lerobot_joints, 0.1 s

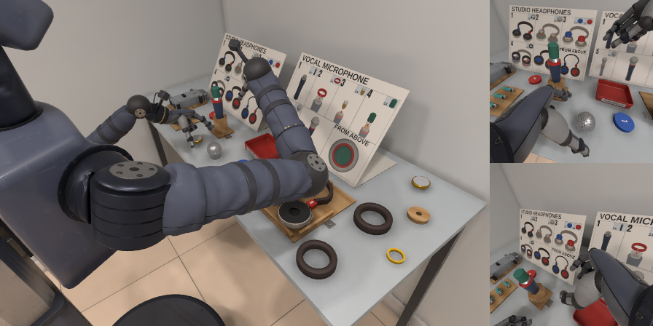R joints 67 25 -56 91 -130 61 -103, 659 3 208, 8 66 -74, 99 -12 0, 29, tips 15 16 124, 15 78 126, 6 44 74, -10 40 66, -22 39 60. L joints 19 32 -22 122 34 -70 63, 525 116 84, 11 -61 -78, -98 -18 0, 96, tips 15 12 123, 23 -105 124, 6 -104 126, -10 -40 66, -21 -39 60. Torso joints 642. Base. Camera -62 -545 637, 60 50 -62, 58 -81 -9
{"right_j1.pos": 67.1, "right_j2.pos": 25.4, "right_j3.pos": -56.4, "right_j4.pos": 90.6, "right_j5.pos": -130.3, "right_j6.pos": 61.4, "right_j7.pos": -102.6, "right_grip.pos": 30, "right_thumb_x.pos": 15.4, "right_thumb_y.pos": 16.4, "right_thumb_z.pos": 124.0, "right_index_x.pos": 15.4, "right_index_y.pos": 77.6, "right_index_z.pos": 125.7, "right_middle_x.pos": 6.4, "right_middle_y.pos": 43.6, "right_middle_z.pos": 74.2, "right_ring_x.pos": -10.0, "right_ring_y.pos": 40.0, "right_ring_z.pos": 65.9, "right_little_x.pos": -21.5, "right_little_y.pos": 38.9, "right_little_z.pos": 59.7, "left_j1.pos": 19.1, "left_j2.pos": 32.1, "left_j3.pos": -22.5, "left_j4.pos": 121.6, "left_j5.pos": 34.2, "left_j6.pos": -70.3, "left_j7.pos": 63.0, "left_grip.pos": 100, "left_thumb_x.pos": 14.7, "left_thumb_y.pos": 12.3, "left_thumb_z.pos": 123.0, "left_index_x.pos": 23.2, "left_index_y.pos": -105.2, "left_index_z.pos": 124.5, "left_middle_x.pos": 6.2, "left_middle_y.pos": -104.3, "left_middle_z.pos": 125.8, "left_ring_x.pos": -9.7, "left_ring_y.pos": -40.3, "left_ring_z.pos": 66.0, "left_little_x.pos": -21.2, "left_little_y.pos": -38.9, "left_little_z.pos": 59.7, "t1.pos": 642.3, "forward.pos": 0.0, "left.pos": 0.0, "turn_left.pos": 0.0}

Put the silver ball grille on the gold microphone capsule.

{"right_j1.pos": 67.1, "right_j2.pos": 25.4, "right_j3.pos": -56.4, "right_j4.pos": 90.6, "right_j5.pos": -130.3, "right_j6.pos": 61.4, "right_j7.pos": -102.6, "right_grip.pos": 31, "right_thumb_x.pos": 15.8, "right_thumb_y.pos": 15.8, "right_thumb_z.pos": 124.0, "right_index_x.pos": 15.4, "right_index_y.pos": 77.6, "right_index_z.pos": 125.7, "right_middle_x.pos": 5.7, "right_middle_y.pos": 43.9, "right_middle_z.pos": 74.0, "right_ring_x.pos": -10.1, "right_ring_y.pos": 39.9, "right_ring_z.pos": 65.8, "right_little_x.pos": -21.7, "right_little_y.pos": 38.9, "right_little_z.pos": 59.5, "left_j1.pos": 18.9, "left_j2.pos": 31.5, "left_j3.pos": -23.0, "left_j4.pos": 121.1, "left_j5.pos": 33.3, "left_j6.pos": -69.8, "left_j7.pos": 63.0, "left_grip.pos": 100, "left_thumb_x.pos": 14.7, "left_thumb_y.pos": 8.5, "left_thumb_z.pos": 123.9, "left_index_x.pos": 23.3, "left_index_y.pos": -101.4, "left_index_z.pos": 124.9, "left_middle_x.pos": 6.1, "left_middle_y.pos": -101.1, "left_middle_z.pos": 125.6, "left_ring_x.pos": -9.7, "left_ring_y.pos": -40.3, "left_ring_z.pos": 66.1, "left_little_x.pos": -20.7, "left_little_y.pos": -39.4, "left_little_z.pos": 59.8, "t1.pos": 642.2, "forward.pos": 0.0, "left.pos": 0.0, "turn_left.pos": 0.0}
